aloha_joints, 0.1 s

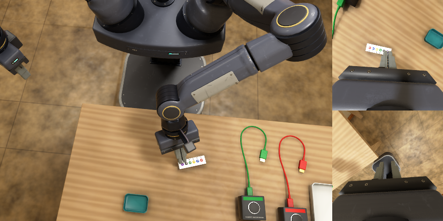R joints -22 7 -31 99 -17 72 27, 400 -320 1033, 0 0 -100, -51 -86 0, 20. L joints 11 55 42 101 86 -65 -76, 547 116 847, 42 20 -88, 43 -90 0, 2. Torso joints 479. Camera 709 87 1672, -35 -4 -94, -10 99 0
[0.200, 0.964, 0.726, 1.767, 1.493, -1.142, -1.326, 0.02, -0.384, 0.129, -0.535, 1.723, -0.295, 1.263, 0.474, 0.19, 0.479]

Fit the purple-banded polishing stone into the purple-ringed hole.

[0.201, 0.975, 0.716, 1.770, 1.478, -1.134, -1.314, 0.00, -0.384, 0.129, -0.535, 1.723, -0.295, 1.263, 0.473, 0.19, 0.479]
